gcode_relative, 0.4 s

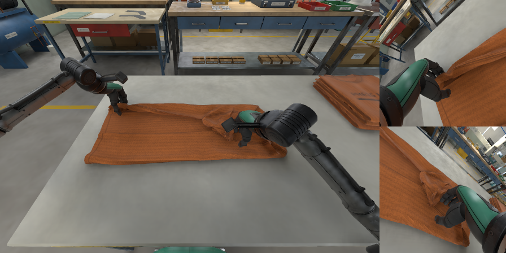R 479 -164 43, 9 1 -100, 100 -1 9, 41, tips 15 19 125, 21 75 126, 4 74 125, -12 75 122, -28 77 109. L 639 280 29, -8 -1 -100, -100 0 8, 40, tips 15 -19 124, 21 -74 125, 4 -75 125, -12 -75 122, -28 -77 109. Base. Head 0 36. Camera 178 0 421, 67 0 -74, 0 -100 0

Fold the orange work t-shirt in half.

T1 G91 G1 X-27.9 Y-5.0 Z-1.2 A0.1 B5.7 C0.4 S40.5
T2 G91 G1 X-38.7 Y0.1 Z-0.7 A0.0 B2.9 C0.0 S40.6
